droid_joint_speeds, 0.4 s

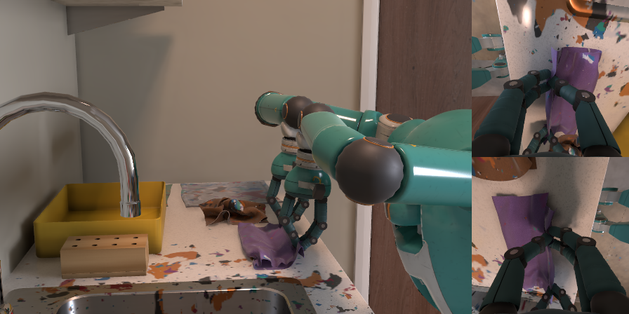R joints 118 55 -67 125 98 -94 -84, 395 -65 42, 12 0 -99, -99 -1 -12, 0, tips 0 -6 146, 12 6 148, -12 5 147. L joints 114 59 -64 127 -83 95 95, 397 87 41, 13 0 -99, 99 0 13, 0, tips 0 5 147, 12 -7 148, -12 -6 147. Torso joints 393. Base. Camera 637 1159 412, -11 -98 -18, -99 11 -1

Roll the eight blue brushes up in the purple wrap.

[-0.15, -0.06, 0.01, -0.39, 0.32, -0.05, -0.34, 1.00, 0.000, 0.000, 0.000, 0.000, 0.000, 0.000, 0.000, 0.000, 0.000, -0.13, -0.07, -0.01, -0.40, 0.32, 0.04, -0.32, 1.00, 0.000, 0.000, 0.000, 0.000, 0.000, 0.000, 0.000, 0.000, 0.000, 0.000, 0.000, 0.000, 0.000]
